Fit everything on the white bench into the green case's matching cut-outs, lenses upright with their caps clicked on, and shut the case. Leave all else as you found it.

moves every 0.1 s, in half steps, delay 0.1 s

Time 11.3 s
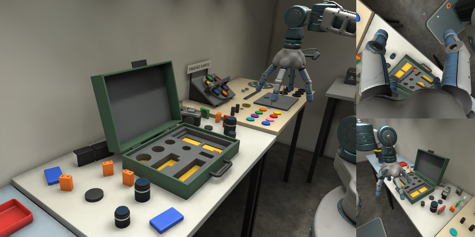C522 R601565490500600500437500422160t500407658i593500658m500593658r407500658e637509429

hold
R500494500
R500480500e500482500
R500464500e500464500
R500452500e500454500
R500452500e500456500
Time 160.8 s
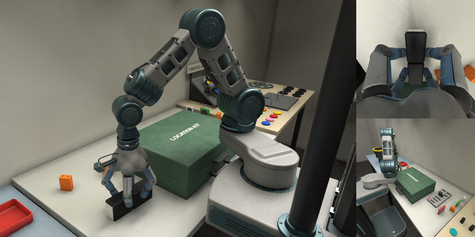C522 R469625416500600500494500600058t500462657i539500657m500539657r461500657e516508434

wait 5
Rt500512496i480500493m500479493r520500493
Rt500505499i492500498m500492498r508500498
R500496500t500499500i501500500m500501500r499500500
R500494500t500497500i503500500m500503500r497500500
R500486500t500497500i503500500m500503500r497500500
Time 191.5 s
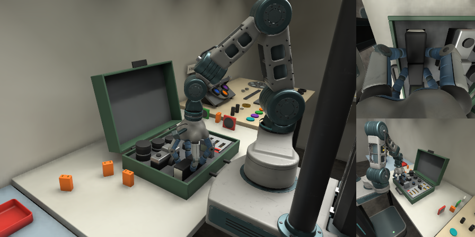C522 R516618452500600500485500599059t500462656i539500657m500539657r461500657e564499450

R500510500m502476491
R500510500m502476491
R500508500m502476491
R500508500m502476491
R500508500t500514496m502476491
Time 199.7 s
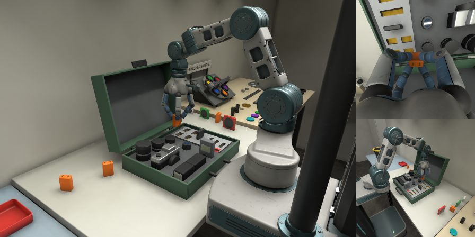C522 R506600514501600499400501495029t500476657i524500657m500524657r476500657e556506471

R515546526502486501500
R510538513
R503528503500498500500
R500516500
hold
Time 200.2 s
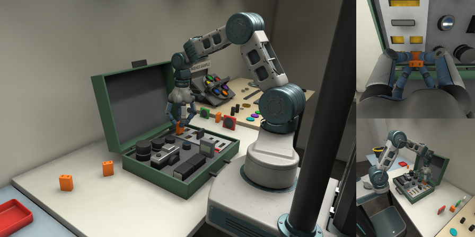C522 R508611519500600499401500485029t500476657i524500657m500524657r476500657e554510477

hold
hold
R498498499502500501500
R498500499
R501504498504500502500
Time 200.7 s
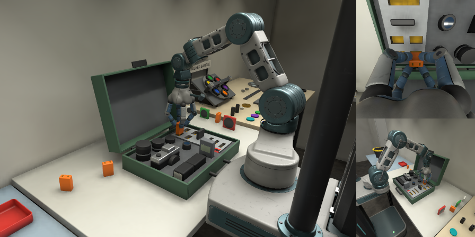C522 R508611519500600500401500485029t500476657i524500657m500524657r476500657e555510476

R501508498
R500508500t500509496m499486494r516500493
R498510499m499486494
R498510499m499486494
R498508499m499486494
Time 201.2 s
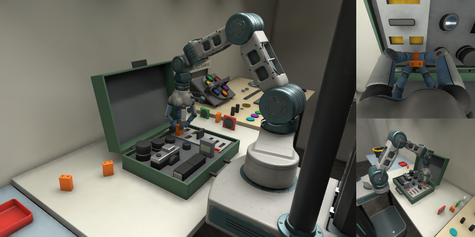C522 R508613519500600502401500485029t500476657i524500657m500524657r476500657e554510476

R500508500m499486494
R500510500m499486494
R500510500m499486494
R500510500m499486494
R500510500m499486494
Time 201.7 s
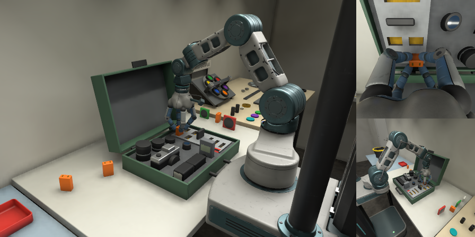C522 R508616519499600502401500485029t500476657i524500657m500524657r476500657e554511477

Ri487500494m499486493
R500500500m498486493
Rm498486493
Rm498486493
Rm498486494
R500500500m498486494
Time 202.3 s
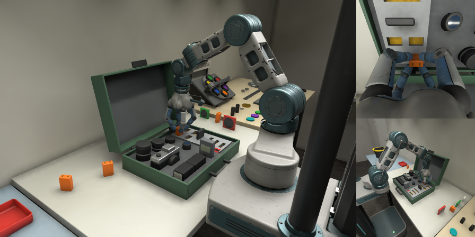C522 R508616519500600502401500485029t500477657i524500657m500524657r476500657e553511477

Rm498486494
Rt500505498i492500497m499492497r509500496
R501498498t500501500i499500500m500499500r501500500
Rt500498500i502500500m500502500r498500500
R500498500t500496500i504500500m500504500r496500500
R500492500t500494499i506500499m500506499r494500499
R500480500t500494500i506500500m500506500r494500500
R492468492t500496500i504500500m500503500r496500500
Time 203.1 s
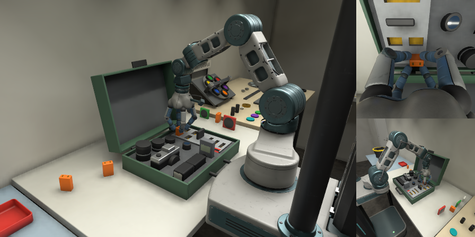C522 R508615518499600502401500485039t500471657i529500657m500529657r471500657e554510476

R478462480503504499500r499500500
R463464465504508495500
R448466448507510494500
R439470433507512494500
R438476420509514493500
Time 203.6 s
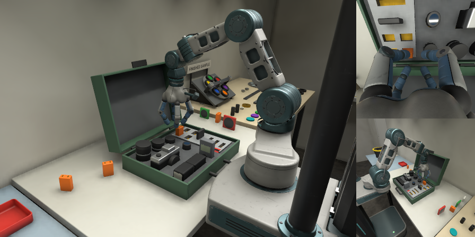C522 R501606511502600505401502490044t500468657i531500657m500531657r469500657e552507471

R439480413509516493500
R442482410509516493500
R445484409509514493500
R448486407511514494500e454506459
R448488407511514494500
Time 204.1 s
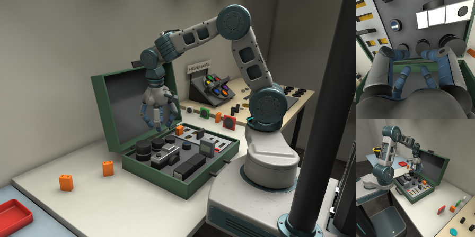C522 R486600489509599513400508505044t500468657i531500657m500531657r469500657e541505460

R448490407511516494500
R440496410511516494500
R434502414511514494500
R428510424510514496500
R419520435510512496500
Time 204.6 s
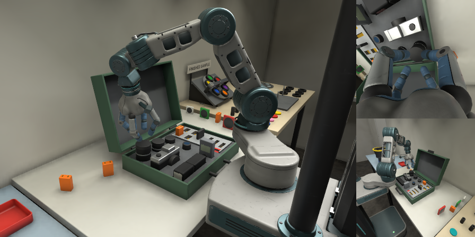C522 R471598464516596521403512520044t500468657i532500657m500531657r469500657e525508448

R412532452510512496500
R409542468510510498500
R414548483509508499500
R424548490507506499500
R445546496506504500500
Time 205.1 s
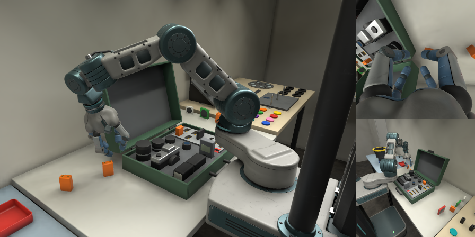C522 R448607453522594527406513532044t500468657i532500657m500531657r469500657e497520436

R472540504504502502500e470538494
R493528510
R501514509
hold
hold
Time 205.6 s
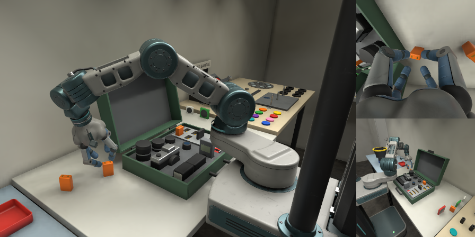C522 R441616453523593529407513534044t500468657i532500657m500531657r469500657e488528433

hold
hold
R501512503501502498500
R504524506
R508540512
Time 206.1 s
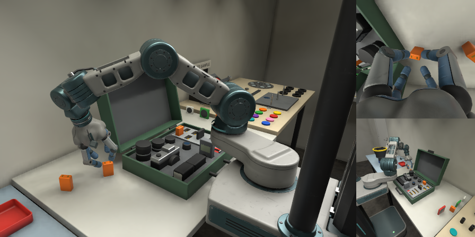C522 R441617453524593529407513535044t500468657i532500657m500531657r469500657e488529433

R513546516
R512538514
R506524507
R501512503
hold
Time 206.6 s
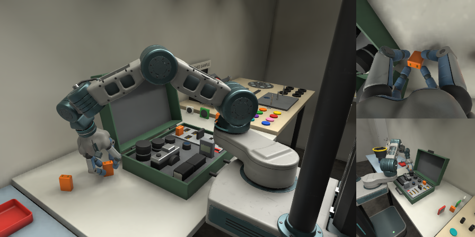C522 R443627456524592530407513535044t500468657i532500657m500531657r469500657e488533436

hold
hold
Rt500504500i496500500m500496500r505500500
hold
Rt500504500i496500500m500496500
Rt500504500i496500500m500496500r505500500
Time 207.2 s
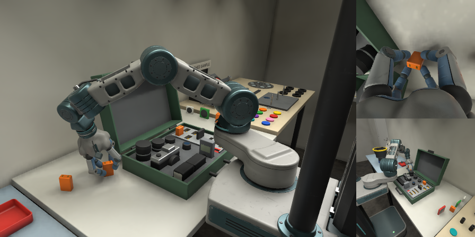C522 R443627456524593529407513535039t500471657i529500657m500529657r472500657e488533436

Rt500504500i496500500m500496500r505500500
Rt500499500i495500500m500496500r502500500
Rt500502499i497500499m500497499r503500498
R502500501t500506497i492500496m500492496r509500495
Rt500510496i487500493m500487493r515500493
Rt500510496i486500493m500486493
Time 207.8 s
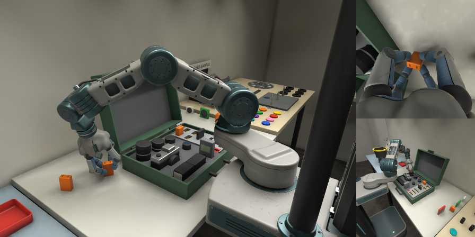C522 R443627456524593529407513535032t500474657i525500657m500525657r476500657e488533436

R500492500m500487495
R500480500m500488495
R504464500
R513448501500496500500
R525434502499490497500
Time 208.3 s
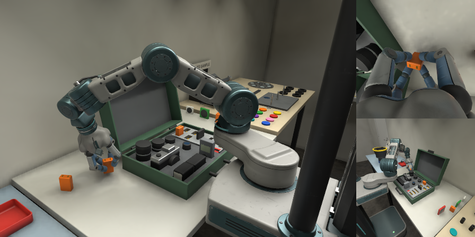C522 R444623456524593529407513535029t500475656i524500656m500524656r477500656e489531436

R540424504498486495500
R551420508496482494500
R562422518496478494500
R570432534496478494500
R574450551496482494500
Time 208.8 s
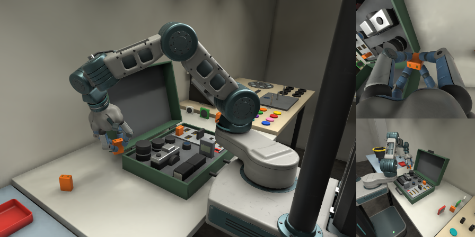C522 R456602459522593530403517519029t500476656i524500656m500524656r477500656e507513440

R576468567498486495500e573470537
R577482576500486496500
R575492579499488497500
R571498580499490497500
R568504581499492497500
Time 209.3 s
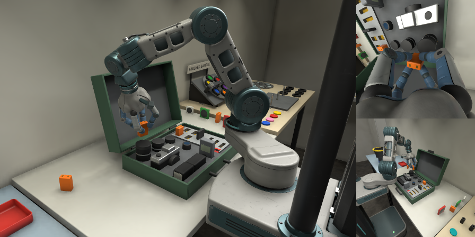C522 R476596478520593531402519505029t500476656i524500656m500524656r477500656e526505450

R567506583499492497500
R566508584500492500500
R566510584500492500500
R566510584500492500500
R566510584500492500500
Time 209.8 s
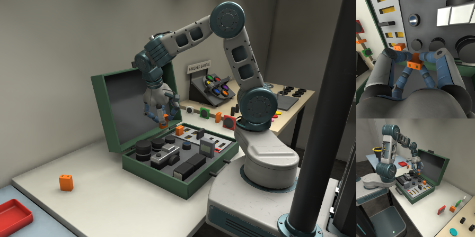C522 R492597499519593532402521498029t500476656i524500656m500524656r477500656e537503457

R567512583500492500500
R565514582499490502500
R562518578499490502500e542506529
R557522570500490504500e540510528
R544530551500490504500
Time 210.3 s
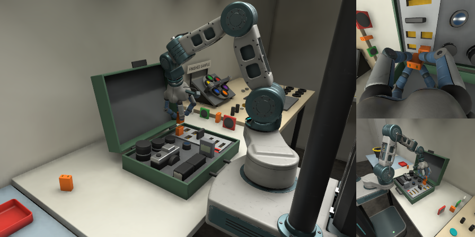C522 R510602521516593533403520489029t500476656i524500656m500524656r477500656e548503465

R526540531500492504500i487499495r512499495
R512542514i487499495r512499495
R505534504i487499495r512499495
R500522500i487499495r512499495
Ri487499494r512499495
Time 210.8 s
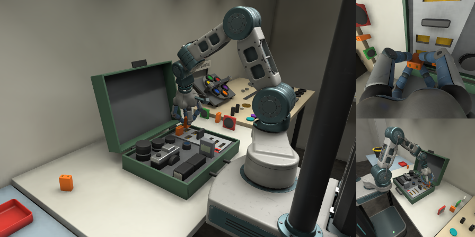C522 R517611529512594533403518484029t500476656i524500657m500524656r477500656e550506470

Ri487499494r512499495
Ri487499494r512499495
Ri487498494r512498495
R500500500499500497500i487498494r512498495
R498502499497502492500i487498494r512498495
R497506501495504491500i487498494r512498495
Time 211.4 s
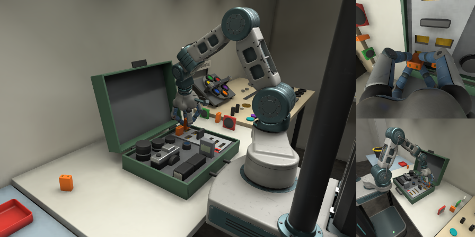C522 R516612529513594533403519484029t500476656i524500657m500524656r477500656e548507471

R497510501i487498494r512498495
R500512500i487498494r512498495
R501510498i487498494r512498495
R500510500i487498494r512498495
R500512500i487498494r512498495
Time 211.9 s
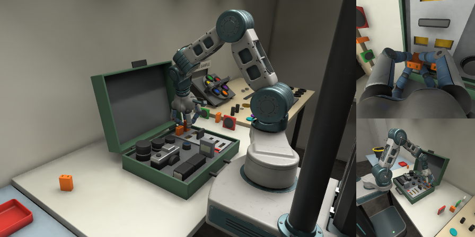C522 R516615529516594531403521485029t500476656i524500657m500524656r477500656e546508473

R500512500i487498494r512498495
R500510500i487498494r512498495
R500510500i487498494r512498495
R500510500i487498494r512498495
R500508500i487498494r512498495
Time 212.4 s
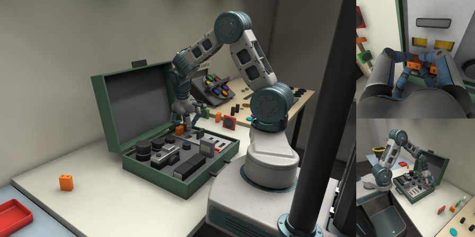C522 R516618529516594531403521485029t500476656i524500657m500524656r477500656e544509473

Ri487498494r512498495
R500500500i487498494r512498495
Ri487498494r512498495
Ri487498494r512498495
Ri487498494r512498495
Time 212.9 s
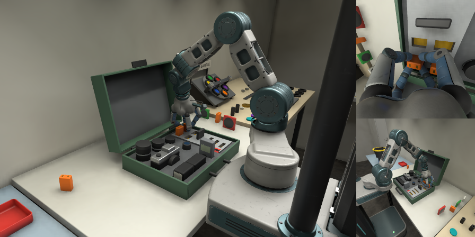C522 R516618529516594531403521485029t500476656i524500656m500524656r477500656e544510474

R500500500i487498494r512498495
Ri487498494r512498495
Rt500504498i493499497m500493497r507499497
Rt500501500i499500500m500499500r501500500
R500498500t500498500i502500500m500502500r498500500
Rt500496500i504500500m500504500r496500500
R499492497
R498480495
R493468486
R484458476500502500500i502500500m500502500r498500500
R471458462499508502500t500499501m500502501r497500501
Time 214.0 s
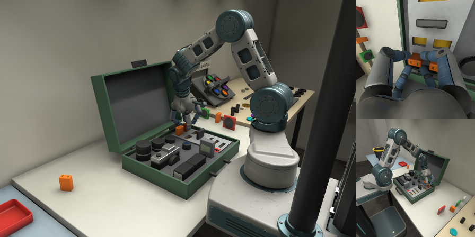C522 R515613527516594531403521486038t500471656i528500657m500528656r473500657e546507470

R455470442500516506500t500498501i502500501m500503501r497500501
R443484428499522508500
R437492419498524510500
R434492414500526511500i501500500r499500500
R438490411498524510500
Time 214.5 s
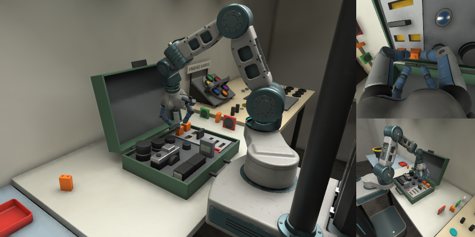C522 R503607512514595528401515500042t500469657i531500657m500531657r470500657e543504464

R440486410498524510500
R442484410496522509500
R443484409497522507500
R442482410497522507500e480502474
R438484411496522509500e475508476
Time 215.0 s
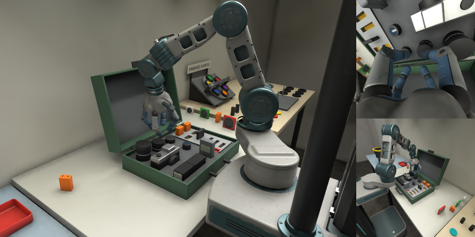C522 R487604487512596524403507522042t500469657i531500657m500531657r469500657e537503456

R436488416496522509500
R428496419494522508500
R421502425494522508500
R419506431494522508500
R414510437492524509500
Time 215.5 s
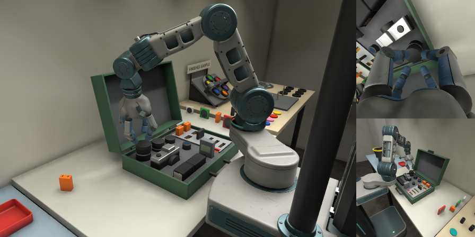C522 R466601462509598518410500543042t500469657i531500657m500531657r469500657e523507448

R411514443492524509500
R409518448492522509500
R406522450490522509500
R404526455490522509500e429546489
R402528459491522507500e427552489
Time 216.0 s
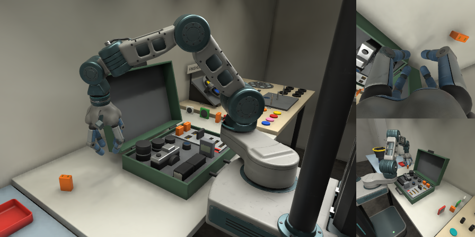C522 R445605448505599510420498560042t500469657i531500657m500531657r469500657e508513445

R405528458491522507500e427552487
R409530459492520508500e431550484
R419530466492518508500
R439530474493514506500
R464532487496508505500
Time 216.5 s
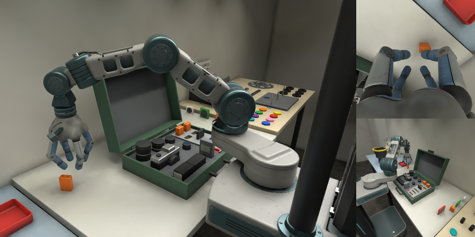C522 R419614436502600501435500576042t500469657i531500657m500531657r469500657e486529439

R484528496
R496514500
R497502501499500502500
hold
hold
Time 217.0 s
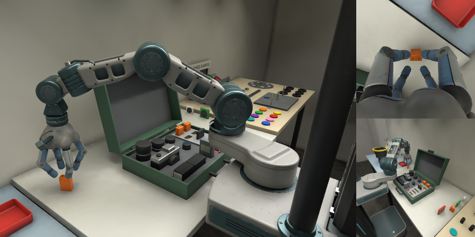C522 R415618434500600500437500577042t500469657i531500657m500531657r469500657e484531439

R502514501
R500530500500498500500
R500534500
R500526500
R500514500
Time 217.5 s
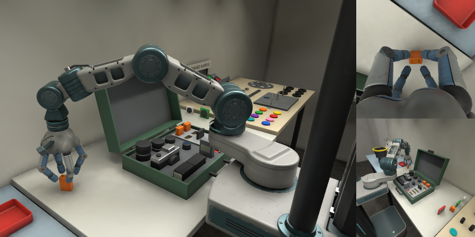C522 R415624434500600500436500577042t500469657i531500657m500531657r469500657e483534439

hold
R500500500
hold
Rt500505500i495500500m500495500r505500500
hold
hold
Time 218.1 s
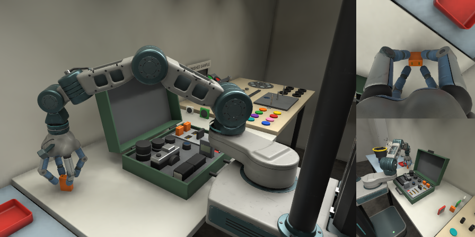C522 R415625434500600500436500577041t500470657i531500657m500530657r470500657e482534439

Rt500505500i495500500m500495500r505500500
Rt500505500i495500500m500495500r505500500
Rt500499500i500500499m500498500r500500499
Rt500503498i494500497m500495497r506500497
Rt500507496i489500494m500489494r512500494
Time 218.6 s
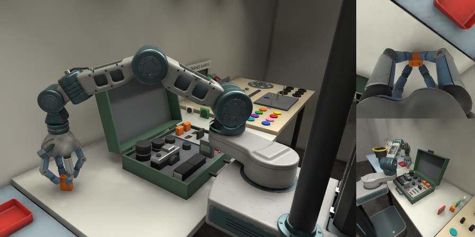C522 R415625434500600500436500577032t500474658i527500658m500525658r474500658e482534439

R500498500t500511495i484500493m500485493r516500493
R502486501
R504472502
R516460509500496500500
R532452516500490500500t500508497
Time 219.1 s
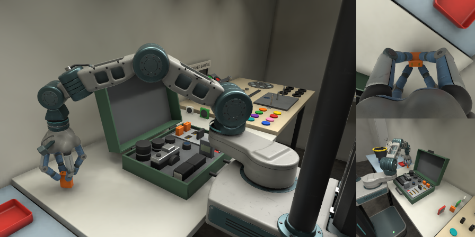C522 R416621435500600500436500577028t500476656i525500656m500524657r476500657e483532439

R553448529500484500500i487500495
R567446537500480500500
R578446542500478500500e577454533
R583446544499476497500
R587448546499474497500
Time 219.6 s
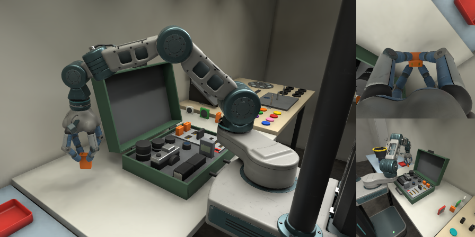C522 R432607444499600500424499565028t500476657i525500657m500524657r476500657e499520446

R586452547501472498500
R587458552501472498500
R590464555499470497500
R588472559499468497500
R586480563501468498500
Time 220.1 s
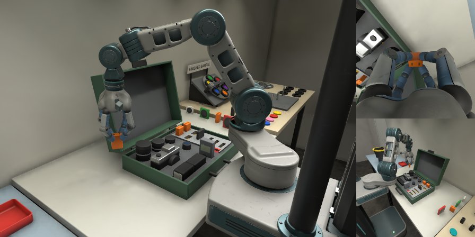C522 R458595459499600500408499540028t500476657i525500657m500523657r476500657e526507454

R588490565501466498500
R586496569499464497500
R583504570498464499500
R583510572500466500500
R583512572501470498500
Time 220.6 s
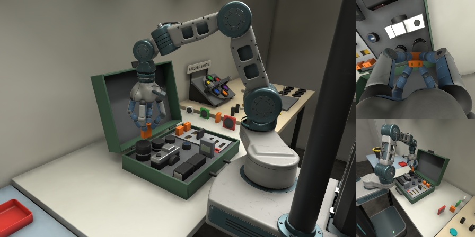C522 R478595476499600500401499511028t500476657i525500657m500523657r476500657e542503459

R581512571501474498500
R580514573501478498500
R580516573500482500500
R580518573500488500500e544506519
R578520572500492500500
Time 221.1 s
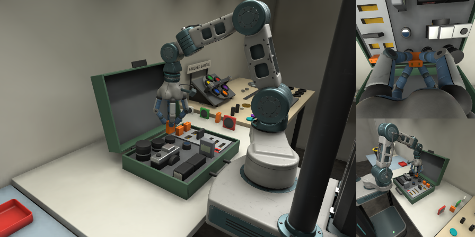C522 R500599495499600500401499490028t500476657i525500657m500523657r476500657e555501463

R572522565503494499500
R561524556
R545530543500498500500
R531534528
R513534514
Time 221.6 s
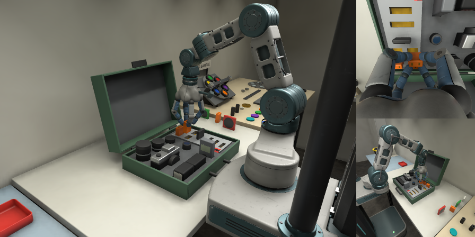C522 R516606510499600500401499486028t500476657i525500657m500523657r476500657e563503469

R503526503
R501514498
hold
hold
hold
R500500500i486499494r514499494
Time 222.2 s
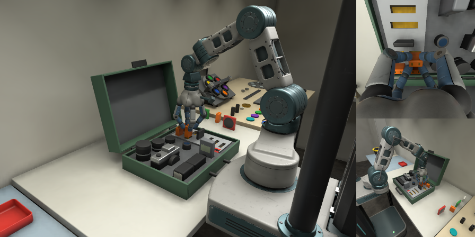C522 R517611511499600500401499486028t500476657i525500657m500523657r476500657e561505471

R501502503
R501506503500502500500
R499508502
R500510500
R500510500
R500510500
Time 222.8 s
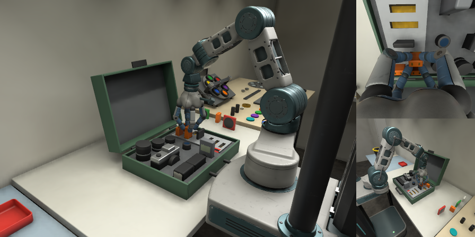C522 R517613512500600500401500486028t500476657i525500657m500523657r476500657e561506472

R500510500
R500510500
R500510500
R500510500
R500510500
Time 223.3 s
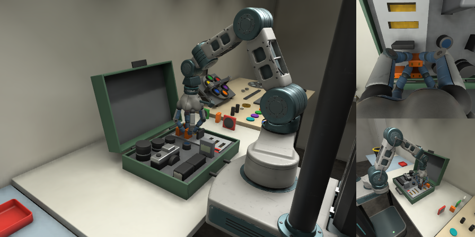C522 R517616512500600500401500486028t500476657i525500657m500523657r476500657e559507473

R501506498
R500500500i486499494r513499494
Ri486499494r513499494
Ri486499494r513499494
Ri486499494r513499494
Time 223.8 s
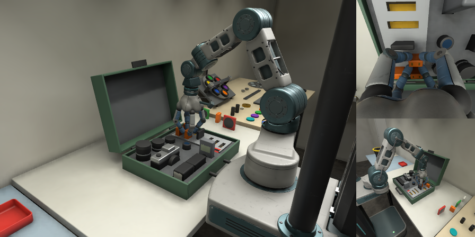C522 R517616512500600500401500486028t500476657i525500657m500524657r476500657e559507473

Ri486499494r513499494
Ri486499494r513499494
Ri487499495r513499495
Rt500504499i494499498m500494498r506499498
R501498498t500499500i501500500m500501500r499500500
Rt500498500i502500500m500502500r498500500
R500498500t500496500i504500500m500504500r496500500
R499490502
R499478502
R507468509
